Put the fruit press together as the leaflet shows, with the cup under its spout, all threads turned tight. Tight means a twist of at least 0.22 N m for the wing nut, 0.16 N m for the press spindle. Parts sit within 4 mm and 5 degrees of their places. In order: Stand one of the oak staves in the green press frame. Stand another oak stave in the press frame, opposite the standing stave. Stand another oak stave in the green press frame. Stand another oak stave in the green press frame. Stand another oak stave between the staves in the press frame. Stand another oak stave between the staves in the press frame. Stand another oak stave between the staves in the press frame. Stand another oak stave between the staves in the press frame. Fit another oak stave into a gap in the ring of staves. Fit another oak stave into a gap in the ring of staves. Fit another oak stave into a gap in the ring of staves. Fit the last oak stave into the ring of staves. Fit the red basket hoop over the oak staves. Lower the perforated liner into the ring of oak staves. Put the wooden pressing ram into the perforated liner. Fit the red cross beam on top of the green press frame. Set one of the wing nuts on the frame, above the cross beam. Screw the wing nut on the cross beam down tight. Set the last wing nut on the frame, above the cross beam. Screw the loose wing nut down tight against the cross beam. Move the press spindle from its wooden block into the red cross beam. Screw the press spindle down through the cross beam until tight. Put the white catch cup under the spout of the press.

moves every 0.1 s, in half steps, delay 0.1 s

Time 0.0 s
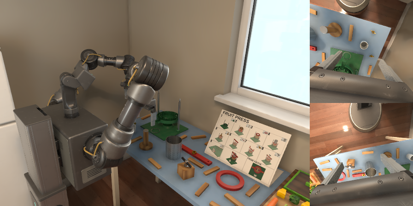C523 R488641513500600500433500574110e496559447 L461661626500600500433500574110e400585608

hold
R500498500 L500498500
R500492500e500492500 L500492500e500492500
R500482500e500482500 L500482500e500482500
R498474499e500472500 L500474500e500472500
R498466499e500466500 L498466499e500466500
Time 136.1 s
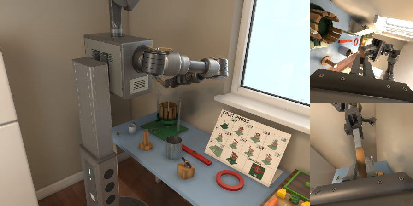C523 R515636650437537569574500567023e583582550 L508632657562539432527408472011e406574698

R500500500
hold
hold
hold
hold
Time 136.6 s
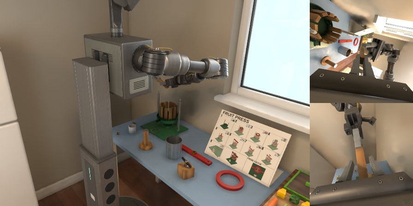C523 R515636650437537569574500567045e583582550 L509632657562538432527408472011e406575698

R498498499
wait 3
R516492479 L493500508
R535488460498500499500 L489498515
R544500444489504503500 L495500513501500505500
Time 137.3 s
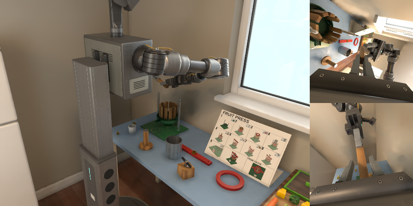C523 R518634647438538569574500567045e585581546 L507632659562538432527408472011e405574698

R541518441478508506500 L505502503505498512500
R544538431469512510500 L517510494511496520500
R550548421462516510500 L528514491516494528500
R558562407454522512500e522482439 L538518487519492534500
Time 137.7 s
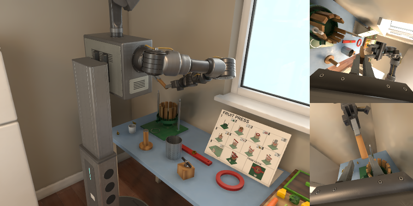C523 R527641633441547565579517559045e589579535 L510634659558550436539414468011e410571698

R565566399451526513500 L544520484522490538500
R568570394450530510500 L545520482524490539500
R570570390450532510503 L547520483525488540500
R567570391451532509500 L546520485525486540500e611452479
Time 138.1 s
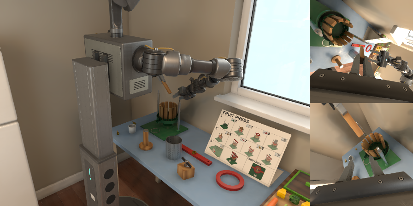C523 R540654613449564558586540533045e593576521 L519638656546573449562433459011e428563697

R570570390451534509500 L545520487525486537500e618448467
R569568392455536506500 L545518487526486536500e619454458
R568568394456538505500 L543518486527484534500
R566568393457540503500 L543516486528484535500
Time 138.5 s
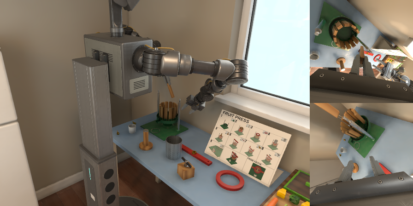C523 R554668591458578546587549496048e594576509 L528642653529590467580458457011e452554689

R566568393458542501500e497514445 L542516487529484533500
R569568392459544499500 L542516487529482533500
R570568390462546499500 L539516488529482530500
R571566389463546497500 L531510490526484527500
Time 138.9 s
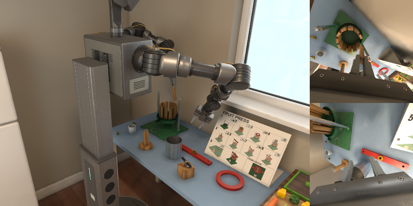C523 R568682569470589534579543457048e593578498 L536645650510599488592486462011e475550673

R568566389464546495500 L517510494522488522500
R569566392466548492500e490524462 L514514496515492513500
R569566392467550490500e489528463 L514522496
R569564392469550489500e489526471 L509530496
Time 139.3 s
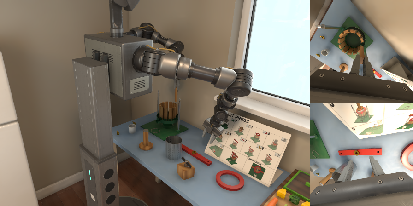C523 R582695547482596520561526425048e591583490 L540648649500600500594500467011e486551662

R569564392470550487500 L504534498500500500500
R563560398474546485500 L502524501
R556554410478542485500 L500510500
R546548428484536488500
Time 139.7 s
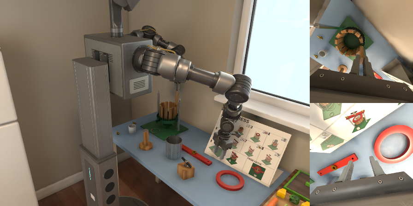C523 R595707527495600506534507406048e589588487 L541653649500600500594500467011e487555661

R534546446487528490500
R521550468492516493500
R511552485
R504536498
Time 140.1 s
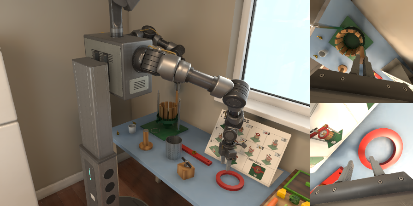C523 R600717519500600500521500402048e587595488 L541653649500600500594500467011e487555661

hold
R499500502
hold
hold
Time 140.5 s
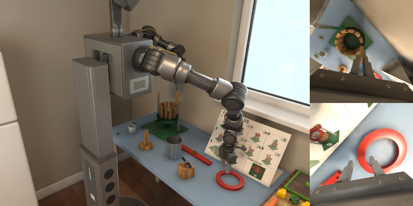C523 R600719518500600500521500402048e587596489 L541653649500600500594500467011e487555661

hold
R499514502 L500524500
R499528502 L498550499
R497534501 L498574499
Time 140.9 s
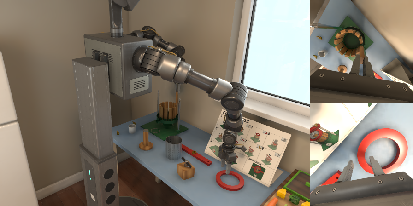C523 R600721519500600500522500402048e587597490 L541656649500600500594500467011e487556661

R500528500 L501580503
R498518499 L499580502
L500568500
L498548499
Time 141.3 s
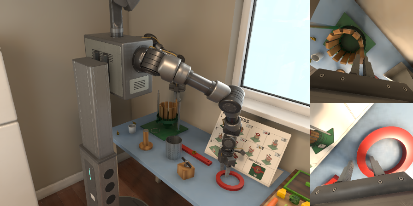C523 R600726519500600500522500402048e586601492 L541673649499600500594500467011e489570658

L498536499
L500528500
R500500500500500500460 L500530500
R500500500500500500460 L500532500
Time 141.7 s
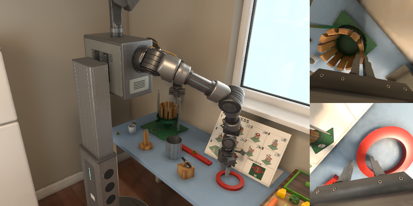C523 R600726518500600500522500402048e586601492 L541680649500600500594500467011e490575656

R500500500500500500460 L500530500
R500498500500500500463 L500518500
hold
hold
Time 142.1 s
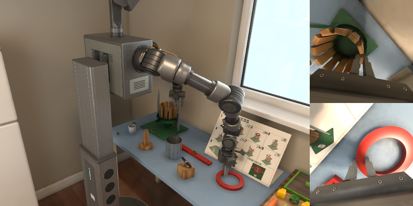C523 R600726518500600500522500402023e586601492 L541683649500600500594500467011e490578655

hold
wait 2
R500472500 L500502500500500500516
R500442500e515452478
R502406501e519426463
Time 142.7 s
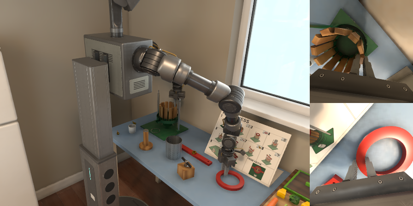C523 R600723518500600500521500402023e587597490 L541684649500600500594500467021e490579655

R499384502e515416451 L497500501
R498370499e509416445
R498366499e501420445 L497496501
R498366499e496426447 L500482500
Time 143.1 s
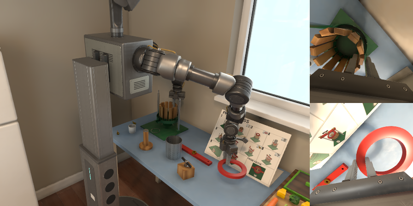C523 R600703519500600500521500402023e589585482 L541684649500600500594500467027e490579655

R499364502e492428449 L500464500
R500364500 L492444498
R499364502 L482432494
R493368508 L469422494
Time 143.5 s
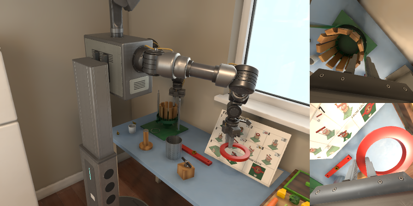C523 R600673518500600501521501402023e586568469 L540676649500600500594500467027e488571659

R488376521497498501500 L458420489
R479404536497482501500 L451424493
R469436554498460499500e515468534 L447430500
R456466576500436500500e525474565 L441442514e454448543
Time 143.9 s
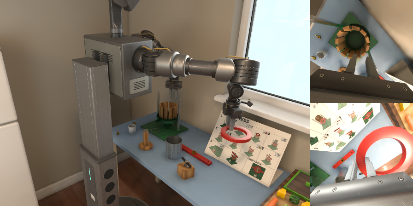C523 R597651523500600500529500404023e586560469 L532660647500600500594500467027e481559668

R444482597499420502500e532478592 L431450532e444448549
R436494611499414502500e535486612 L426462545
R430498617500412500500e529490625 L422472555
R429498619500414500500e523488633 L422480559
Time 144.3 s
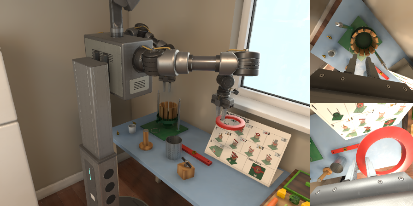C523 R586649542500600500574500433023e593557490 L518651653500600500594500467027e469550678

R429496619500414500500 L426484561
R431498615500416500500 L429488563
R431500615500414500500 L428492565
R431498615501416498500 L429494567
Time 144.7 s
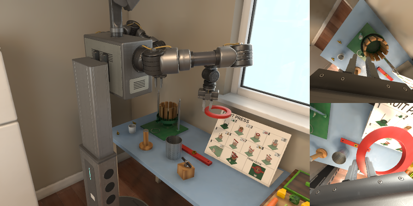C523 R572648566500600500599500487023e594556518 L504648665500600500594500467027e453547688

R431498615501416498500e473490635 L428496565
R432498613500416500500e462490630 L435496562
R431498615502414501500e453490625 L441494554
R432498613503414499500 L455496541
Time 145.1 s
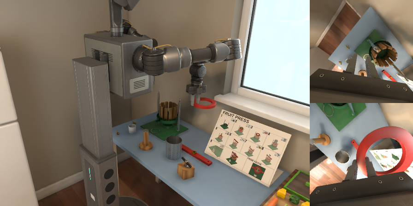C523 R560648586500600500592500538023e589555539 L491647677500600500594500467027e441547692

R432498613503414499500 L470496529
R434498614501416498500 L485500514
R434498614500414500500 L494500506
R436498611501414498500
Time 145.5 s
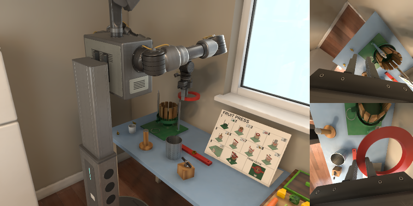C523 R545648612500600499549501587023e572554568 L484647683500600500594500467027e433547694

R437500605503414499500
R449502584503422499500
R462510561502432501500
R472532549502458501500
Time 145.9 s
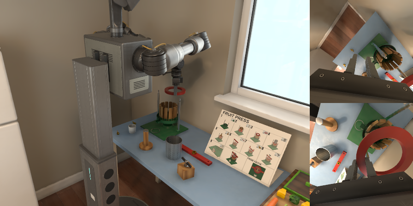C523 R533649631500600499494501600023e557553583 L484647684500600500594500467027e433547694

R475556543
R485582530503498499500
R494594515
R499586502
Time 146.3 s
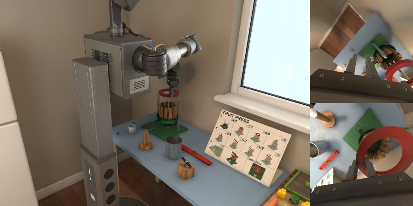C523 R529659638499600499481501598023e549560588 L484647683500600500594500467027e433547694

R499568497
R502536497
R501514498 L499498497
hold
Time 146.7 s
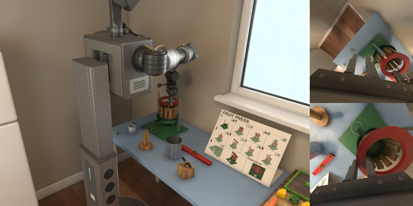C523 R529673639500600500481500598023e547571590 L484647683500600500594500467027e433547694

hold
hold
R498514499
R499528497501500498500
